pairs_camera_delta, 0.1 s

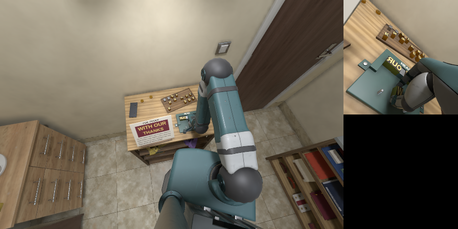R 130 67 995, 0 46 89, -13 -88 46, 9, tips 15 28 124, 15 61 125, 7 44 63. Base. Head 14 63. Camera 950, 0 -45 -89

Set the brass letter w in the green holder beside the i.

position x=+0 y=+0 z=+1 rotation rx=-0.4 ry=-0.5 rz=+2.8 grip=-9 thumb thumb_x=+2 thumb_y=+8 thumb_z=-2 index index_x=+1 index_y=-8 index_z=-2 middle middle_x=+0 middle_y=+1 middle_z=+0 | base forward=+0 left=+0 turn_left=+0.0 | head pan=-0.1 tilt=-0.1
